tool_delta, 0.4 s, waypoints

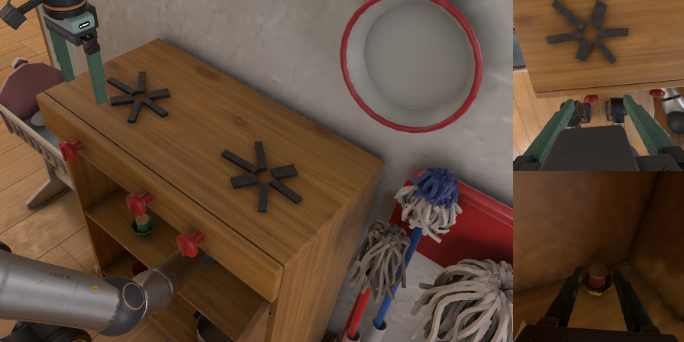R 135 894 656, 85 39 35, 39 -1 -92, 48. L -265 489 679, 0 100 0, 77 0 -64, 80. Camera 1283, 4 71 71, 100 -6 0

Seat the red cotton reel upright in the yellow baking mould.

R477496351528501489500 L500500500
